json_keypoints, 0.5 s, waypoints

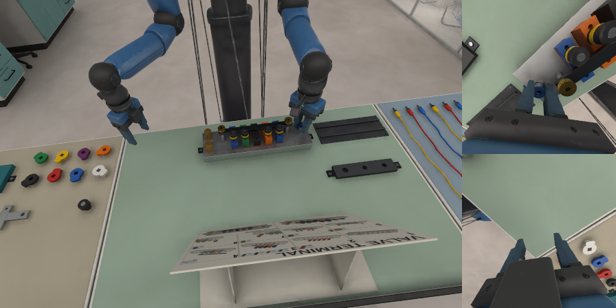R 337 -328 87, -1 0 -100, 92 -40 0, 60. L 328 224 67, 0 0 -100, -73 -68 0, 23. Base. Camera 870 23 659, -60 -5 -80, 1 100 -7
{"right": {"points": [337.8, -327.5, 207.2, 300.6, -311.8, 87.4, 373.8, -343.9, 87.1]}, "left": {"points": [327.4, 223.8, 186.9, 312.0, 209.9, 66.8, 343.3, 238.8, 67.0]}, "base": [0.0, 0.0, 0.000]}

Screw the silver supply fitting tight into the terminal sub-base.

{"right": {"points": [337.1, -328.0, 207.3, 300.0, -312.3, 87.5, 373.2, -344.3, 87.2]}, "left": {"points": [321.3, 222.6, 186.5, 305.7, 228.3, 66.5, 336.2, 216.7, 66.4]}, "base": [-0.1, -0.1, 0.000]}
